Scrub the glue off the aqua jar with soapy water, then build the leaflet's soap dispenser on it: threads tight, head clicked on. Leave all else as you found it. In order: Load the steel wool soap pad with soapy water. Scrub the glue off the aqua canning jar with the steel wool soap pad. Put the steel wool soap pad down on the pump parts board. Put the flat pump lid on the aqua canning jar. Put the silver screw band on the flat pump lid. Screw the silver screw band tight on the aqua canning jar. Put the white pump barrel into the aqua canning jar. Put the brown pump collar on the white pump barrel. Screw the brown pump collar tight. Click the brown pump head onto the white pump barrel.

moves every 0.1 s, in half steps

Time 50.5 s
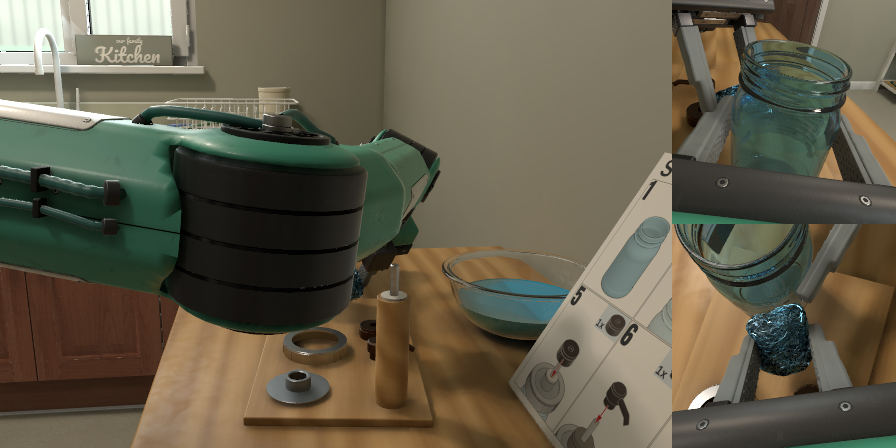C514 R503573447474581553590500544038e491522329 L495568456477511403403500523076e414557514

R482534523
R491552511
R494514504
R494464504
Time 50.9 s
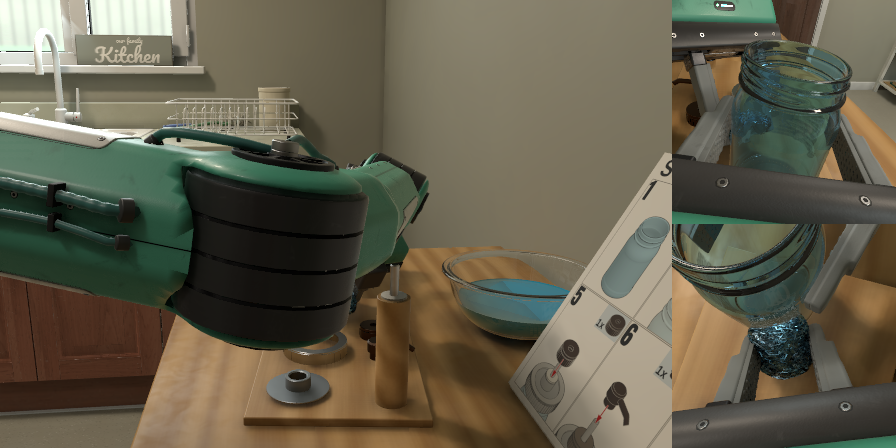C514 R502579449474581553590501544038e491525331 L495568457477511403403499523076e414557514

R494488504
R492532507500502500500e499516508
R494508504e500500506
R496464502500502500500e502482500
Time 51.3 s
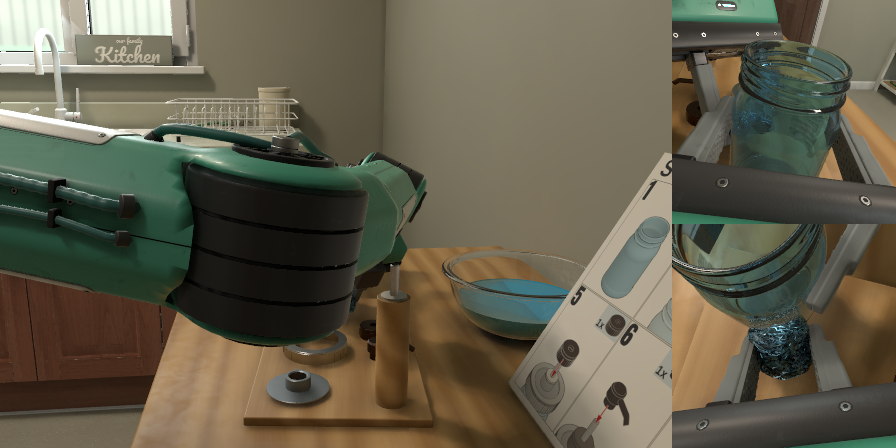C514 R501579449474581553590501543038e491525331 L495568457477511403403499523076e414557514

R494488504e500498502
R494534506502502500500e499520508
R494508504
R494464502
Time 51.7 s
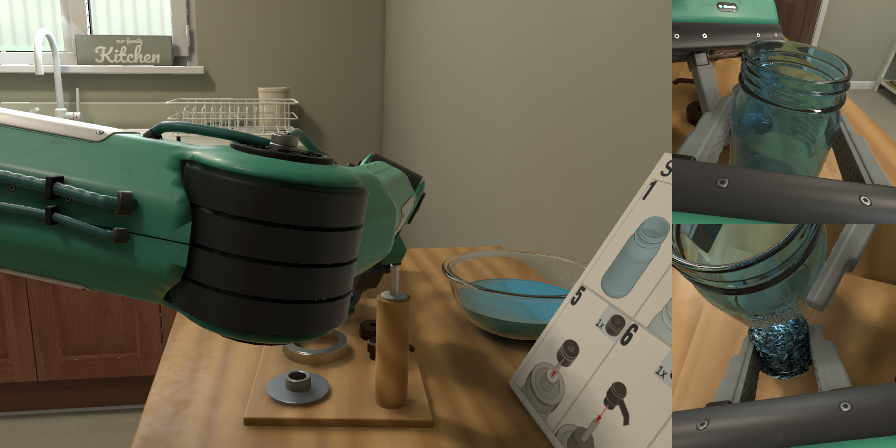C514 R501579449475581554591501542038e491525330 L495568457477511403403499523076e414557514

R494486504
R494532506500502500500
R496508504
R496464504
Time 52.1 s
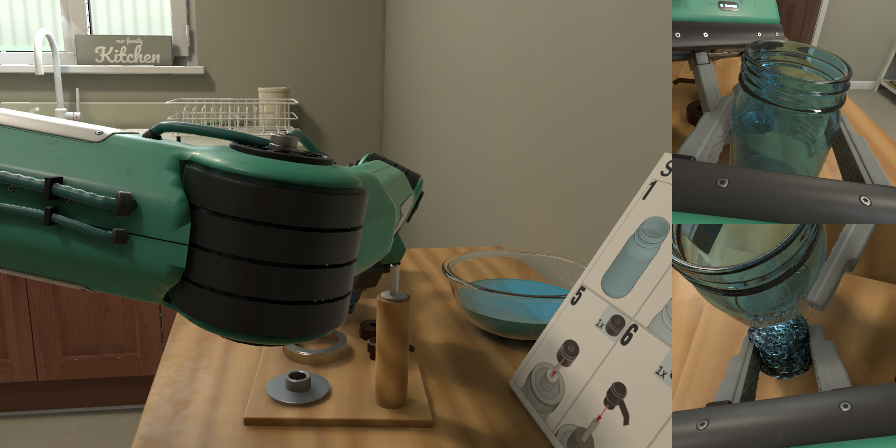C514 R501579449476581554591501541038e491525330 L495568457477511403403499523076e414557514

R494488504502502500500
R492532505
R494508502
R494462504500502500500
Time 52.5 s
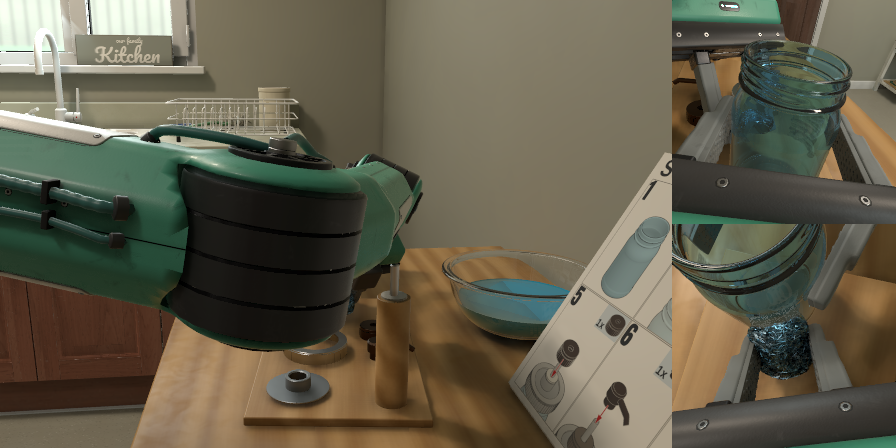C514 R501579449476580554592500540038e491525329 L495568457477512403403499523076e414557514

R494488504
R494532504500502500500e501512512
R496508504
R496462504
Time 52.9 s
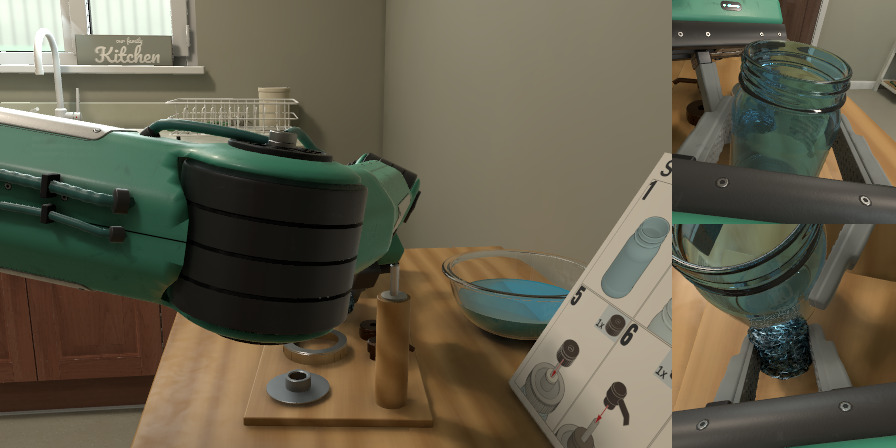C514 R501579449477581554592501538038e491524329 L495568457477511403403499523076e414557514

R494488504
R494532504502502500500
R496508504
R496464502500502500500
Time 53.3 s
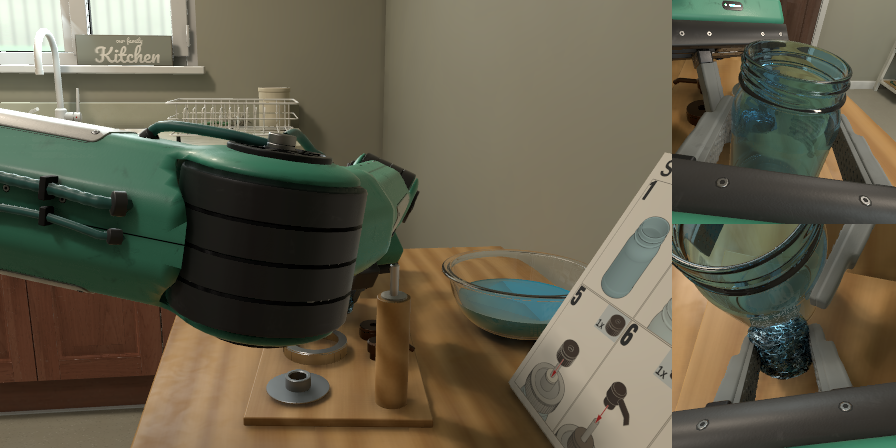C514 R501579449477580555593501538038e491524329 L495568457477512403403499523076e414557514

R494488504
R494532504500502500500
R496508502
R496464502500502500500
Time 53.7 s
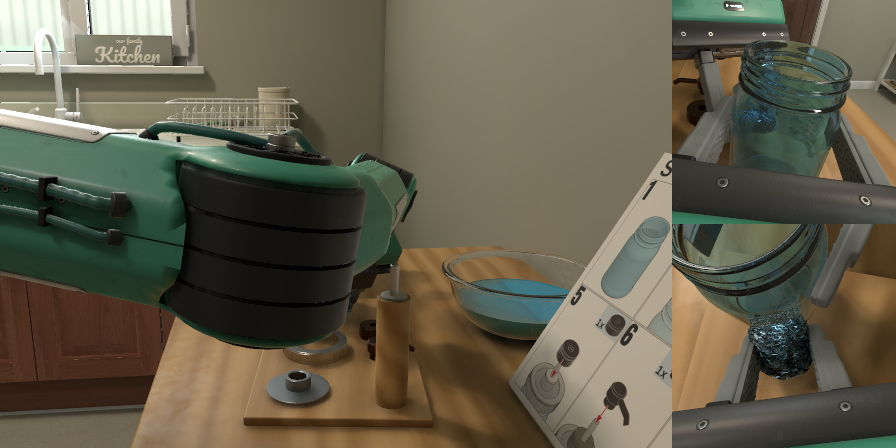C514 R501579448478581555593501536038e491525329 L495568457477512403403499523076e414557514

R496486504e502490506
R494538504502502500500
R496542504
R496518502
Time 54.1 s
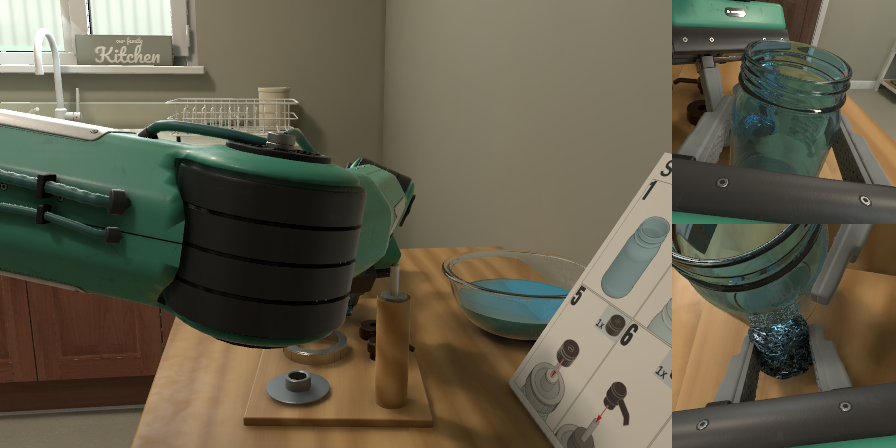C514 R501582449479580555594500535038e491525329 L495568457477512403403499523076e414557514

hold
hold
R490466501500518500500
R484442499498536500500
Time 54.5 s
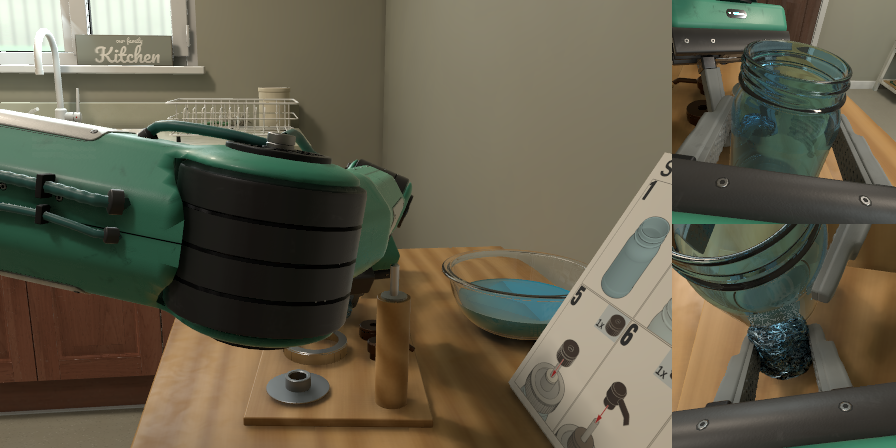C514 R500580448482581556595501530038e490523327 L495568457477511403403499523076e414557514

R480482500500544498500
R480534502500546500500
R478508502502546502504
R480462504500544500500
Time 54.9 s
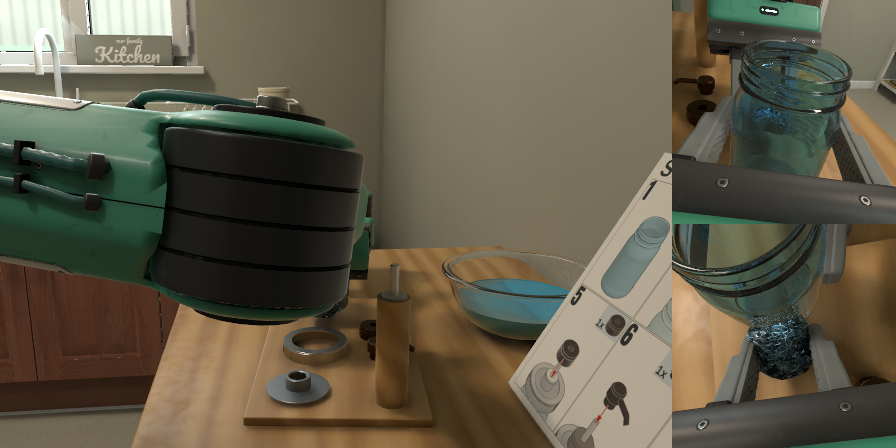C514 R496579447501581559600501497039e490519324 L495568457477512403403499523076e414557514

R481488508500544498500
R481534510500544500500
R481506510502546500500
R483462509502546500500
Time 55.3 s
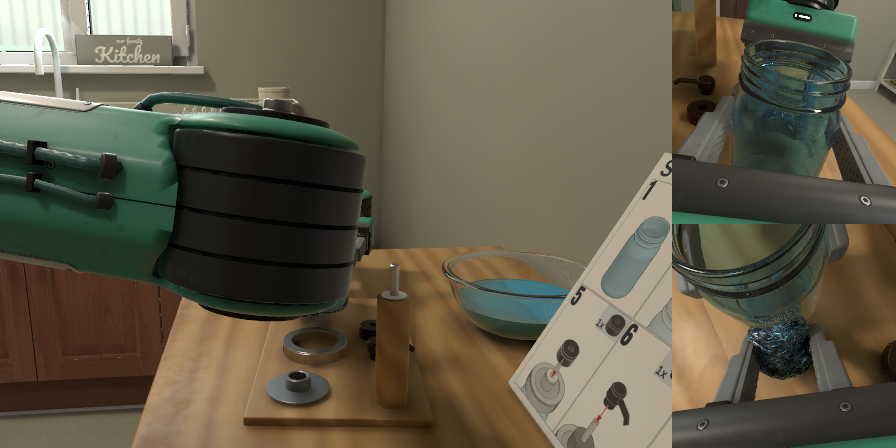C514 R492579448520581555593501464039e491520327 L495568457477512403403499523076e414557514

R485488513500544498500e508506546
R487532515500546498500e506530554
R487506515500546500500e505520562
R489464513500542500500e506496556
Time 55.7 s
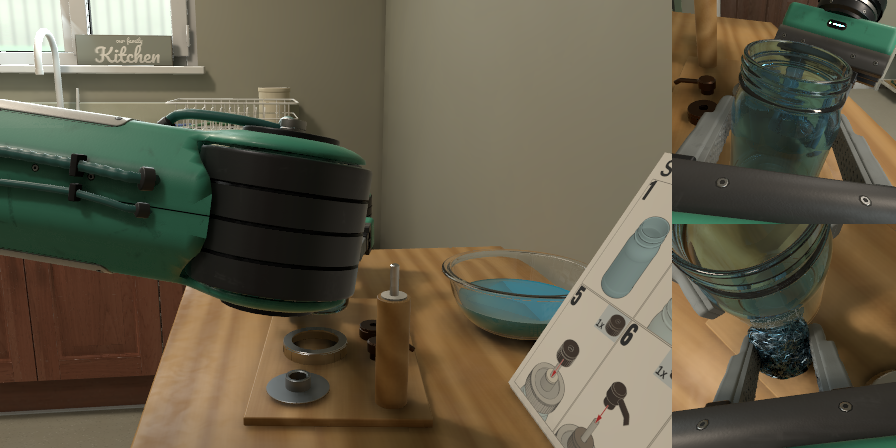C514 R489579450537581545576501435039e492523337 L495568457477512403403500523076e414557514

R495488510500528498500e503502542
R500532506
R502506502
R502464502500502500500
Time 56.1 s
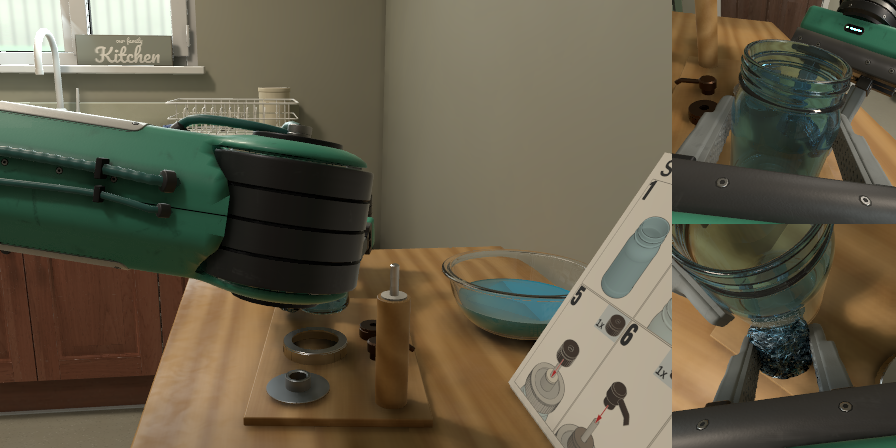C514 R488579452543581540568500427039e492524342 L495568457477512403403500523076e414556514

R504488504
R504532504502502498500
R502508502
R502464500500504500500e502480506
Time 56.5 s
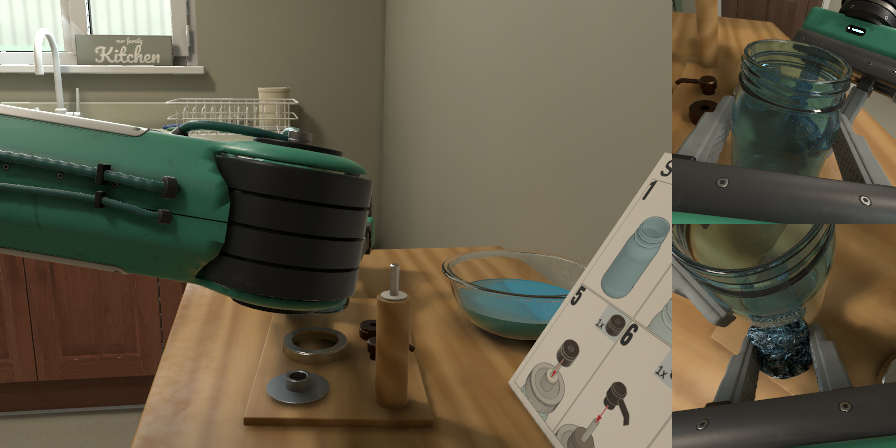C514 R488579452543581540567501426039e492525343 L495568457478512403403500523076e414557514

R504488502e502488504
R504532504
R504508502500502498500
R504462502
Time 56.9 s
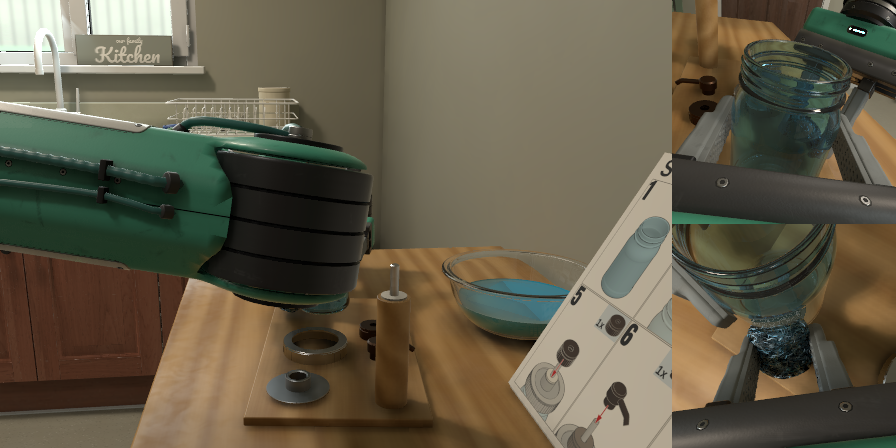C514 R488579452544581539566500425039e492525344 L495568457478512403403500523076e414556514

R504488502
R504532502500502500500
R504508502500504500500e500504504
R504464502e502480506
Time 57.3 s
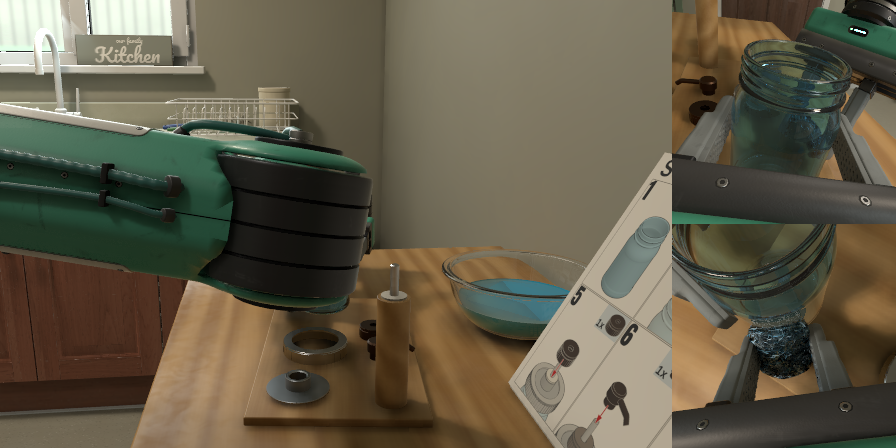C514 R488579452544581538565501424039e492525344 L495568457478512403403500523076e414556514

R504488502e500494504
R504532502502502498500e496520506
R504508502e498506506
R504462500500502500500
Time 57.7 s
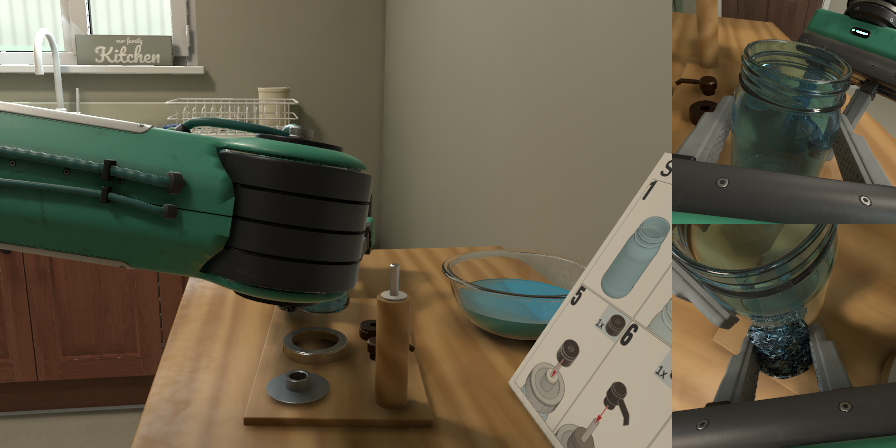C514 R487579452545581538564501423039e492525345 L495568457478512403403500522076e414556514

R504488500
R504534502500502498500
R504508502500504498500
R504462502
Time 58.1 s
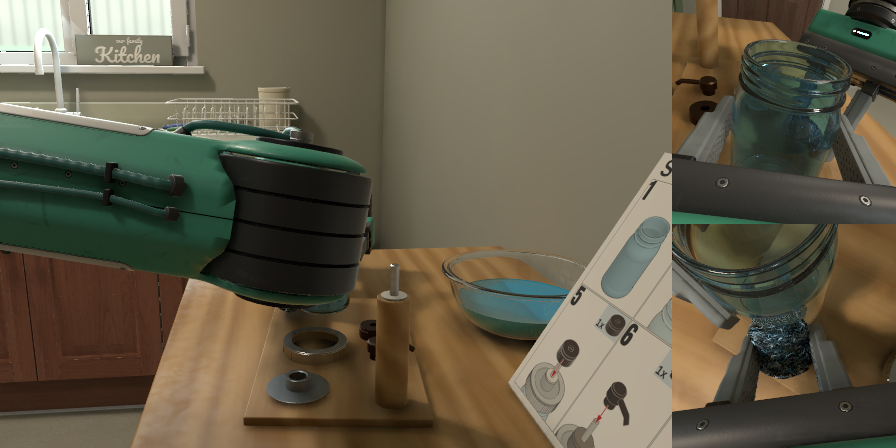C514 R487579452545581537563500422039e492525345 L495568457478512403403500522076e414556514

R504488502e502492500
R504534502500502500500e498518502
R504508500e500502502
R504462500500502500500
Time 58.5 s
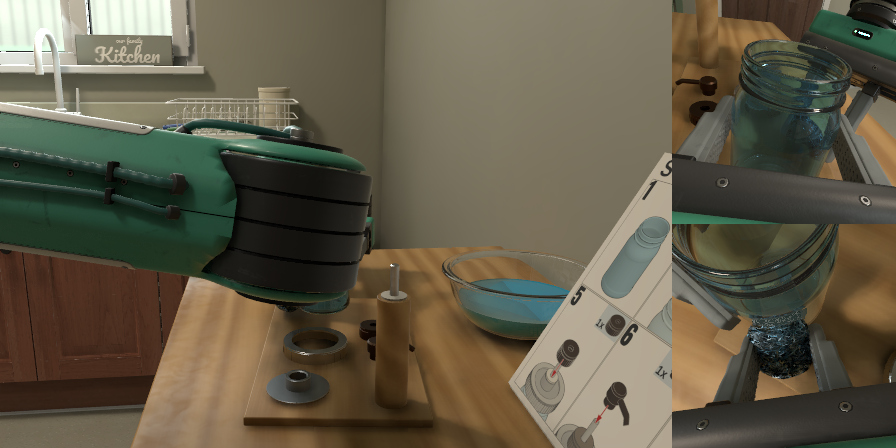C514 R487579453545581536562501421039e493525346 L495568457478512403403500522076e414557514

R504488502
R504532502502504498500
R504508500
R500454496500500498500
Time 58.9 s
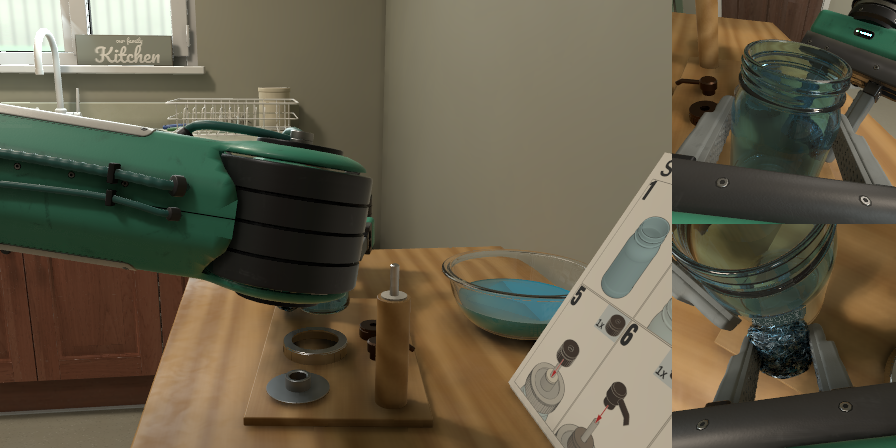C514 R487579453546581536561501420039e492526346 L495568457478512403403500522076e414557514

R476430478500492498500
R455434457502482496500e502460454
R455438439506472494500
R469440430506462494500
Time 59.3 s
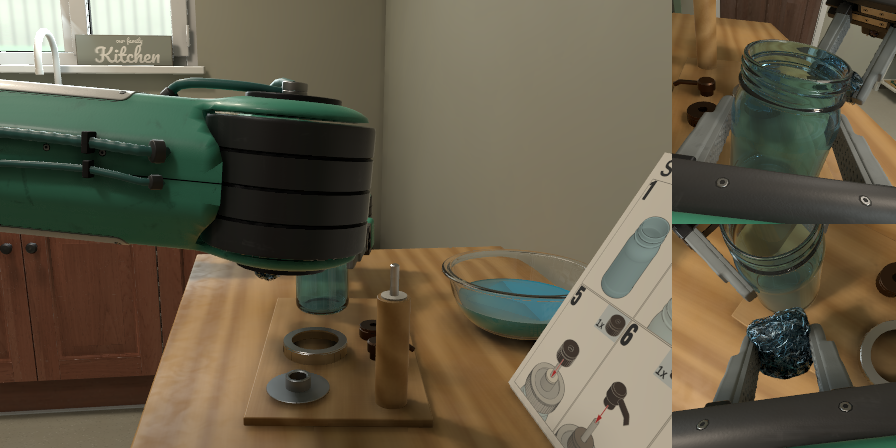C514 R480565445544579543570500429039e493518336 L495568457477512403403500523076e414557514

R494440428508456493500
R517442433510452495500
R536446443510448495500
R545452456512450495500e449476388 Le504498496
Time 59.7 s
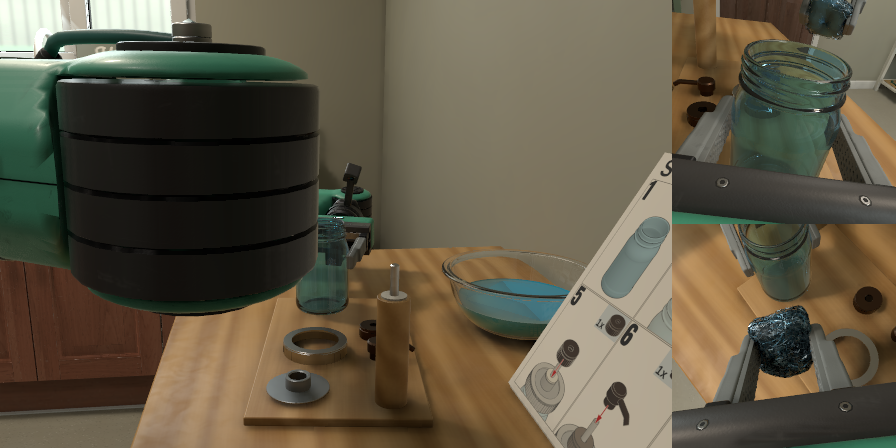C514 R482553431528574561591500458039e484512307 L495568456477512403403500523076e414557514

R540460475510464497500
R529472488508476497500
R514488497
hold
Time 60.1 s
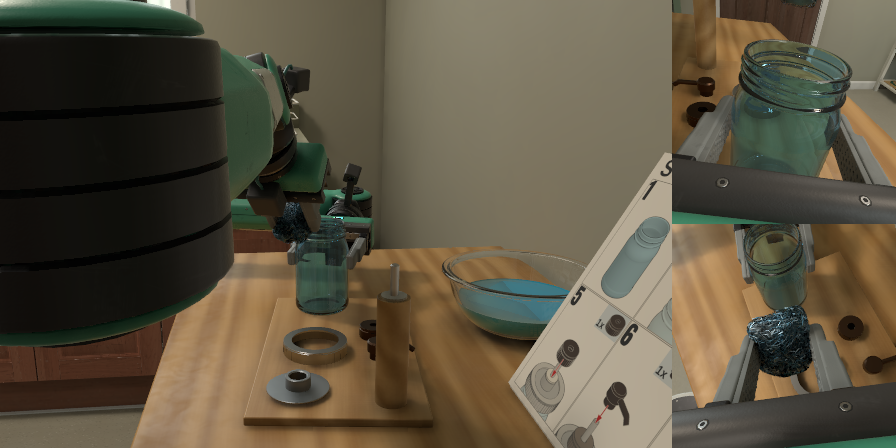C514 R489547427516570570597500477039e479509296 L495568456477511403403500523076e414557513

R498498500
hold
R496496500500498500500
R492486505498496500500
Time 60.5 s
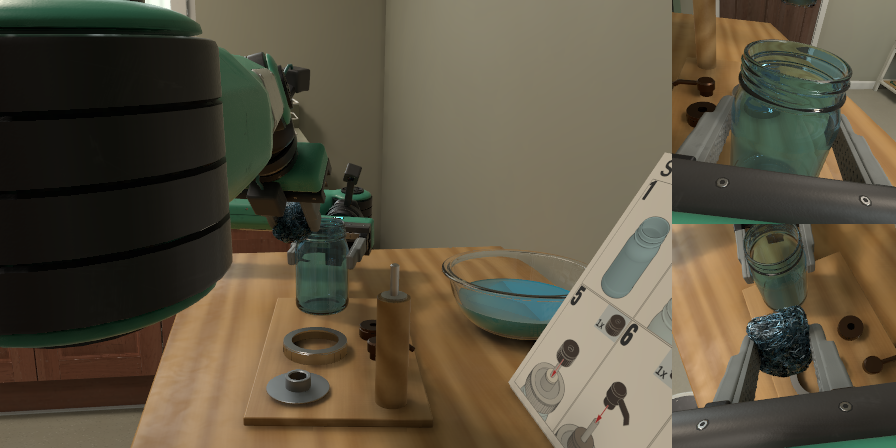C514 R489547427516570570597500477039e479509296 L495568456477512403403500523076e414557513

R485474509496490500500
R464472525488470501500
R443478536478448500500
R435498539470432498500
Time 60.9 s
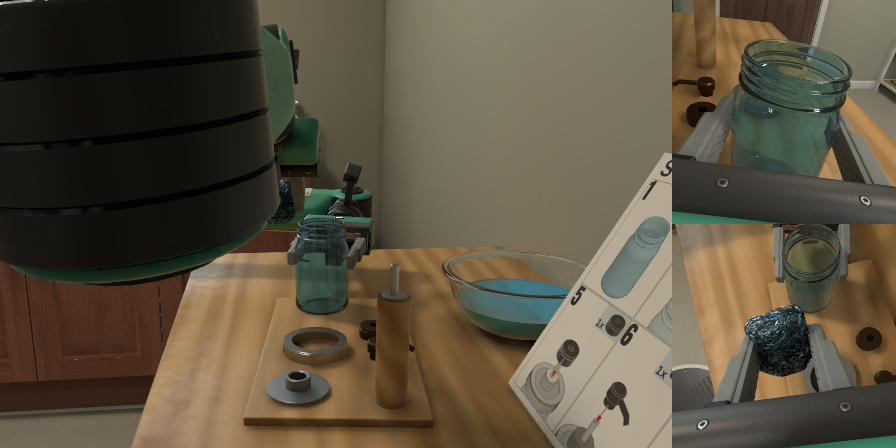C514 R482542432501576565600500499039e483506304 L495568456477512403403500523076e414557513

R438518535467424494500
R448536528469420490500e536498602
R455550519471420486500e528498604
R465558513474420480500
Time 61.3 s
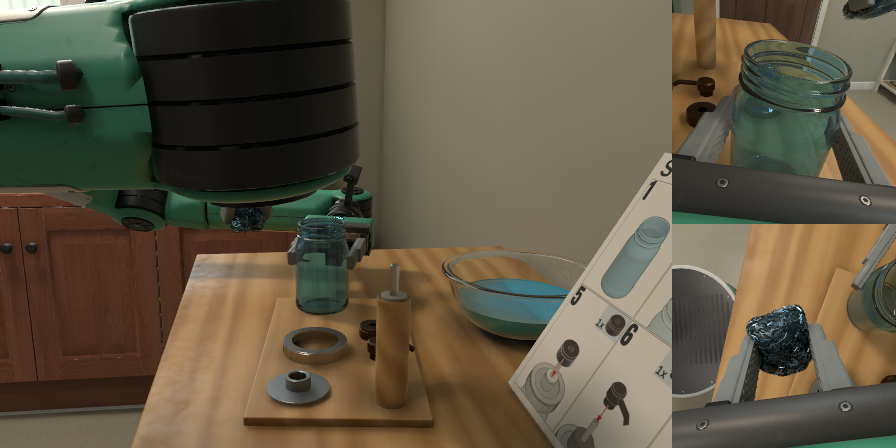C514 R471550438475589537583500555039e490504325 L495568456477511403403500523076e414557513

R475560510478420476500
R482562505480422473500
R488566503484422471500
R494566502490422469500e503502564
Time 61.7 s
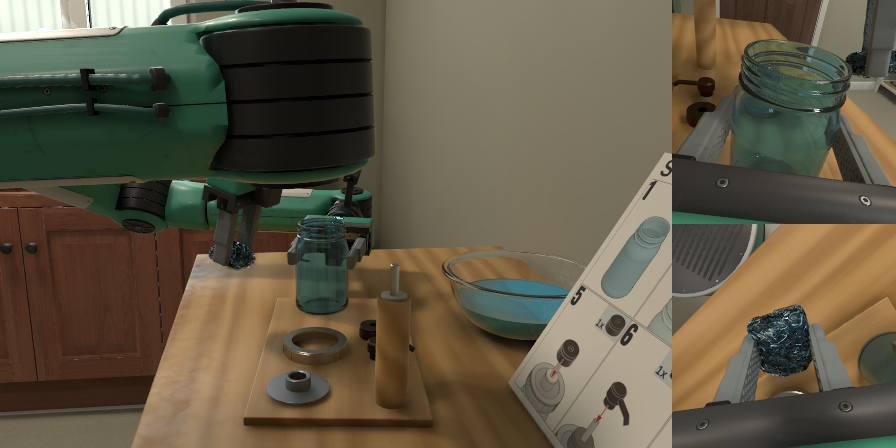C514 R467564440479598508536500593039e493506344 L495568456477511403403500523076e414557514

R498568502494424468500
R500574502498434472500
R500580502500450478500
R500566500501472488500
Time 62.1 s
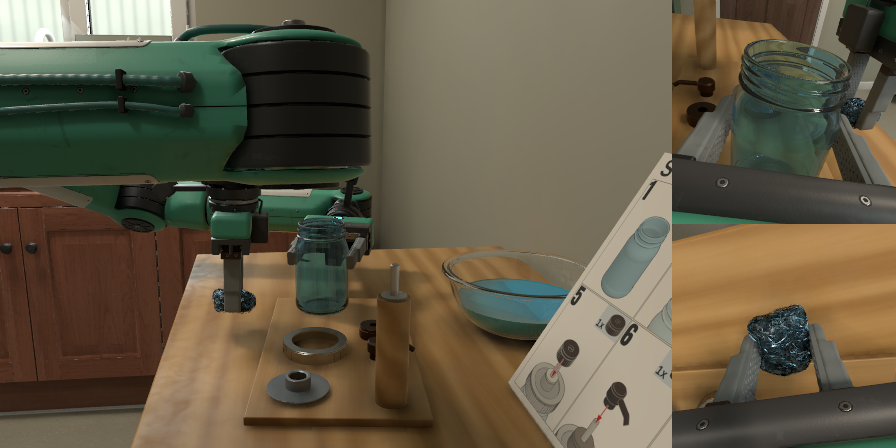C514 R467581440498600499487500599039e493509353 L495568456477511403403500523076e414557514

R498546500
R500526500502500500500
R500512498
R500504498
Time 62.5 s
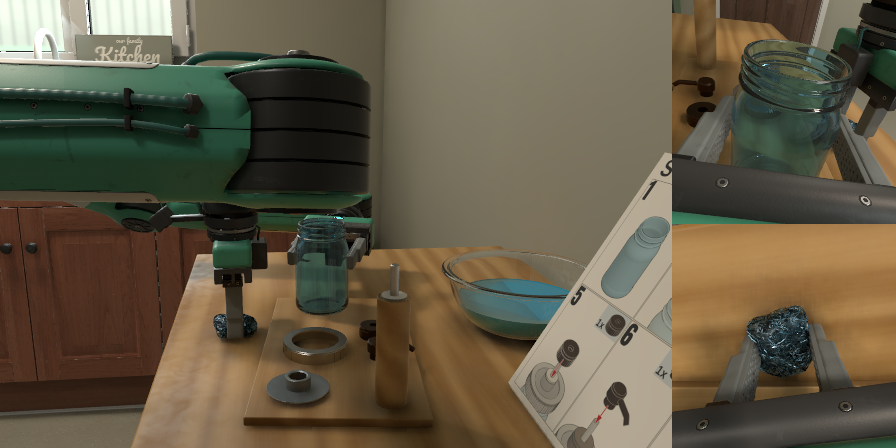C514 R467588440500600500483500599039e493513354 L495568456477511403403500523076e414557514

hold
R498498500
hold
R498498500500500500536
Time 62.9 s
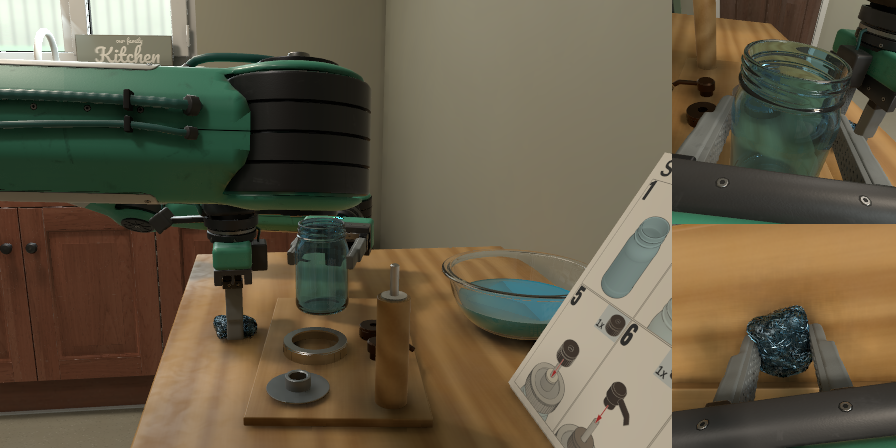C514 R467588440500600500484500599039e493513354 L495568456477511403403500523076e414557514

hold
hold
hold
R498496498
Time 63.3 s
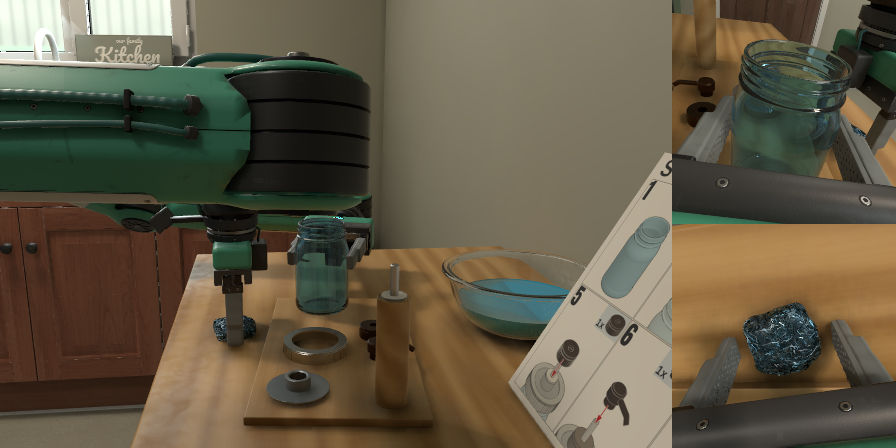C514 R467588440500600500484500599075e493513354 L495568456477511403403500523076e414557514

R498480498
R502462494
R516442471
R532432443500498500500
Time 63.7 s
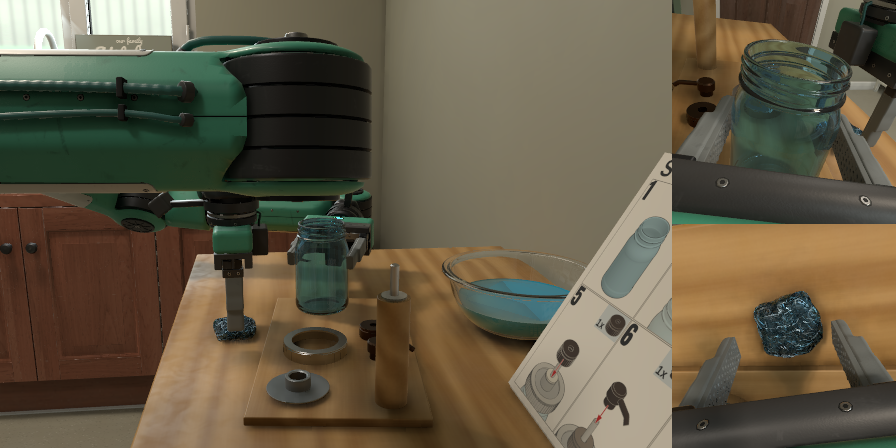C514 R468581438500600500483500599075e493509350 L495568456477511403403500523076e414557514

R548438420e495462408
R557452403500498500500
R560464395498496500500
R562478395498496500500
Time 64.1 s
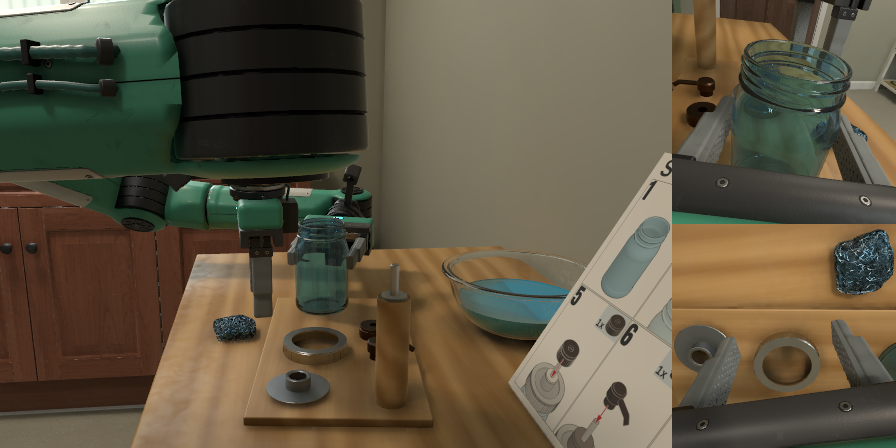C514 R480570418500600500481500598075e491503326 L495568456477511403403500523076e414557514

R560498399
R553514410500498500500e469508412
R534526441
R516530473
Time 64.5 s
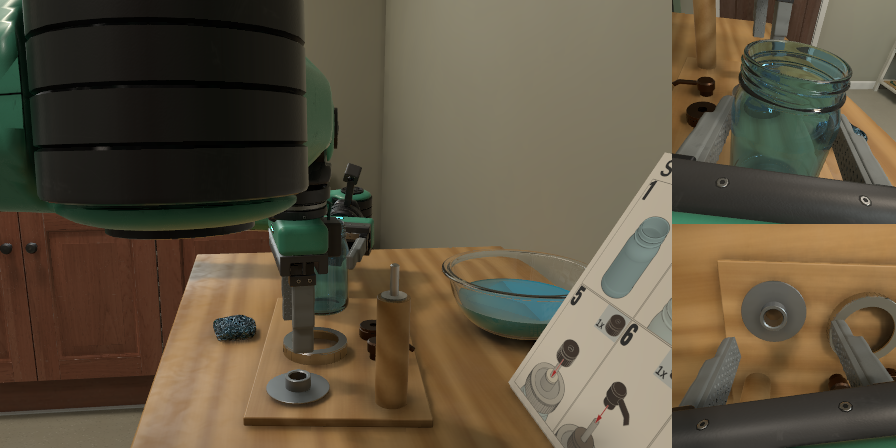C514 R491572399500600501480499598075e484505307 L495568456477512403403500523076e414557514

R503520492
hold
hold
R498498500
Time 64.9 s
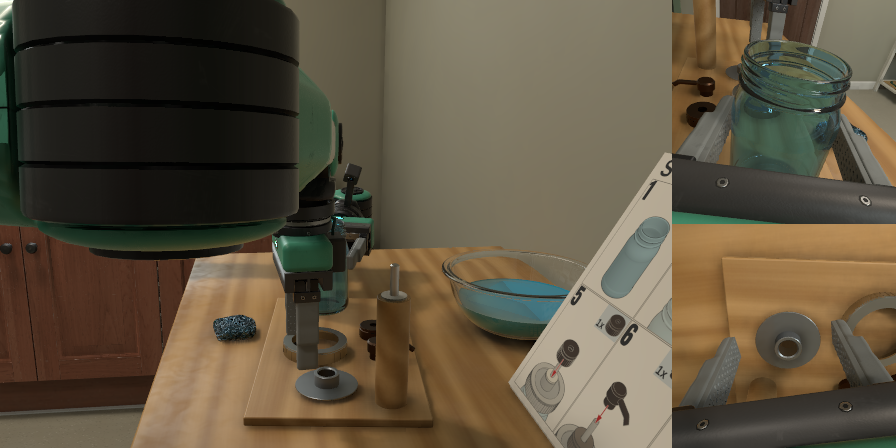C514 R492575398500600500480500598075e484506306 L495568456477511403403500523076e414557514

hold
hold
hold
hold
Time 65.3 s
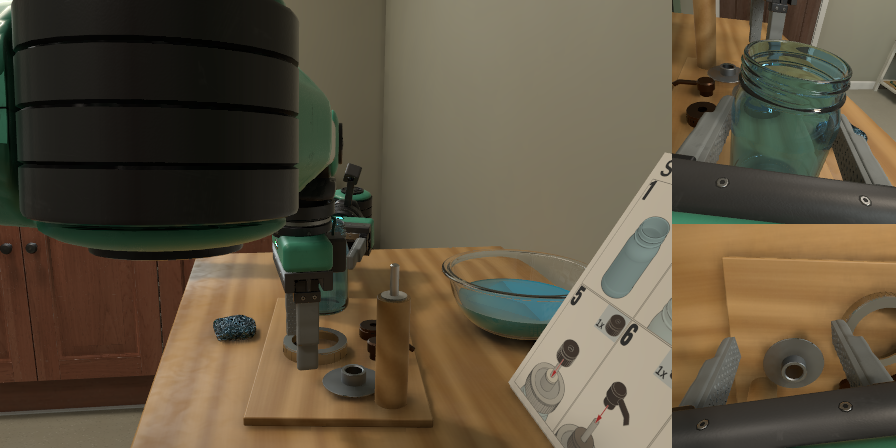C514 R492575398500600500480500598075e484506306 L495568456477511403403500523076e414557514

R498486504500508500475
R499474508500520500500
R499468514500546500500
R501468518500570500500
